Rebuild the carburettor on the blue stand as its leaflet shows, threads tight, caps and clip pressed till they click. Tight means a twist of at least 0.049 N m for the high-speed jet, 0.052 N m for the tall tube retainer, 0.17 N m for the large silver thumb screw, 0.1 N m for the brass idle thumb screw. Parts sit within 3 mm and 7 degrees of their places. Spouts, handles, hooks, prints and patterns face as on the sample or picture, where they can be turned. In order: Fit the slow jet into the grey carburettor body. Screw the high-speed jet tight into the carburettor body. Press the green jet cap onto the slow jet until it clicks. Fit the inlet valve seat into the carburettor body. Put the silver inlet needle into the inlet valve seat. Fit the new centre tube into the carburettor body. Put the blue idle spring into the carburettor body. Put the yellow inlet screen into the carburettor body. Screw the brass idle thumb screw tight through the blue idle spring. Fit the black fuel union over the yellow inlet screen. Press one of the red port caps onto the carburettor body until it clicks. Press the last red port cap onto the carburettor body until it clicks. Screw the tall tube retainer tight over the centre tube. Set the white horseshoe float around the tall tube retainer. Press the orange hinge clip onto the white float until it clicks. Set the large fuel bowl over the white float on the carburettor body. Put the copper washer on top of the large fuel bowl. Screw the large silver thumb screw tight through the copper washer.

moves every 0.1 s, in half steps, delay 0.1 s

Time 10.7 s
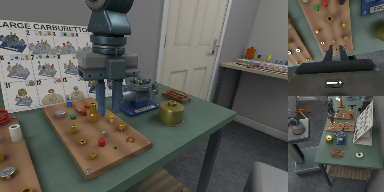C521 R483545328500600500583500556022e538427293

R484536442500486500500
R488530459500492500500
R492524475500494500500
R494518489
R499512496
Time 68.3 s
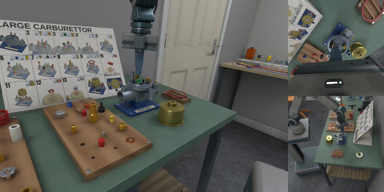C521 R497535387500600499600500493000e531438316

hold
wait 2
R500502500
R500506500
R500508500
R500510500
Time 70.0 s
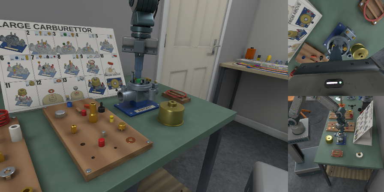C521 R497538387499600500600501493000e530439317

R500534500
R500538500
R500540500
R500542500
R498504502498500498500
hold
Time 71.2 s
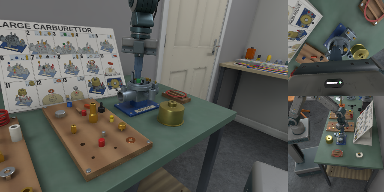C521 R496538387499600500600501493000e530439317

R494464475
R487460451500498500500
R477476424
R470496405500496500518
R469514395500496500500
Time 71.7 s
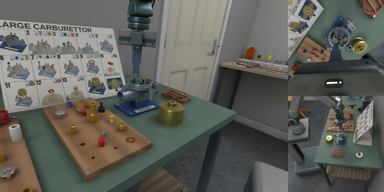C521 R494531378500600499600500494000e533434309

R469524395500494500500
R471534397
R470540399498496500500
R472544403498496500500
R473546409500494500500
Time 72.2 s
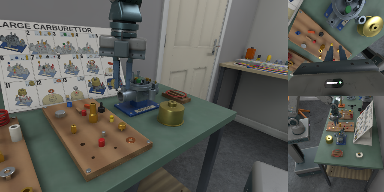C521 R487538352500600500600500498018e535430297

R476546419500496500500
R480544430
R485540448498498500500
R488534461
R493526477
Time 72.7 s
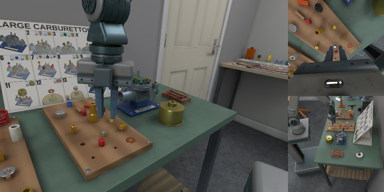C521 R481549332500600499600500501018e531430292

R496520486
R497514494
hold
R500502498
hold
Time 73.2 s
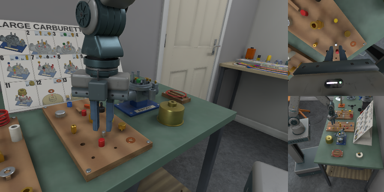C521 R480554328500600499600500502018e528431293

hold
hold
R500500502
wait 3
R500508500
R500516502
R502520502
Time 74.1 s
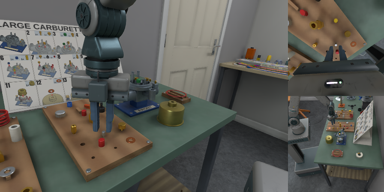C521 R480555328500600499600500502018e528431293

R500520502
R500514500
R500508500
R500504500
hold
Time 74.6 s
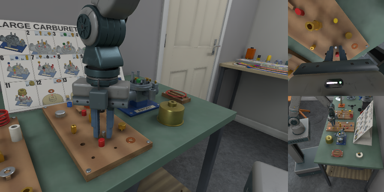C521 R480559329500600499600500502018e525433294

hold
R500498500502500500490
hold
R500500500
hold
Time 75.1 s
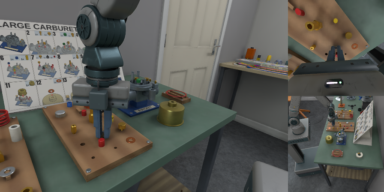C521 R480559329500600500600500502008e525433294

R500498500
R500488500
R500474502
R503454510500496500500
R507434523498492500500
R515426548498484500500
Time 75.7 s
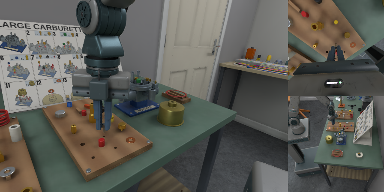C521 R481552330500600500600500504008e528431293

R522426570500478500500
R526430583502472500500
R526436587500468500500
R527440591500464500500
R528444595500464498500
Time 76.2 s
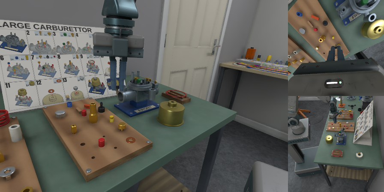C521 R486534349500600499597501526008e537428295

R528448595500464500500
R528452597500462500500
R530456597500464500500
R530460597502466500500
R527474589502474500500
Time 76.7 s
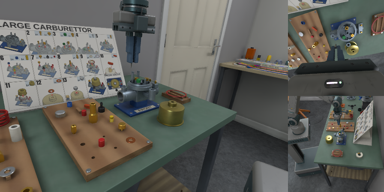C521 R493521374500600499583501555008e539430305

R523490576500480500500
R513518547500488500500
R505544522
R501554504502498500500
R500550502
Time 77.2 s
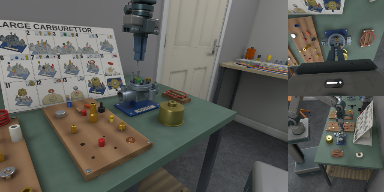C521 R497526387500600499575501566008e536436315

R500536502
R500526500
R500514498
R500508500
hold
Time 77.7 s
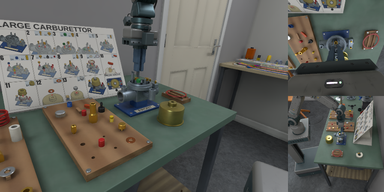C521 R497532387500600499575501566008e535437317

R500502500
hold
hold
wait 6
R502502502
R502504502
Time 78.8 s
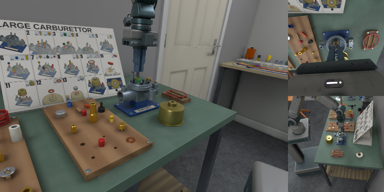C521 R497532387500600499575501566008e535437317

R500508500
R500510498
R500510498
R500510500
R500510500
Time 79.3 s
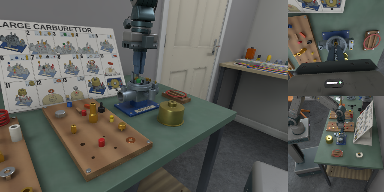C521 R497534387500600499575501566008e535438317

R500512500
R502512500
R502510500
R502510498
R502508498
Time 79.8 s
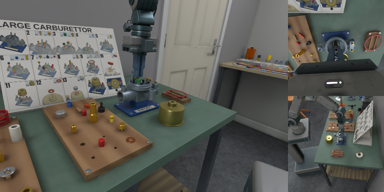C521 R497537387500600500575501566008e534438318

hold
R502498500500500500500
hold
hold
hold
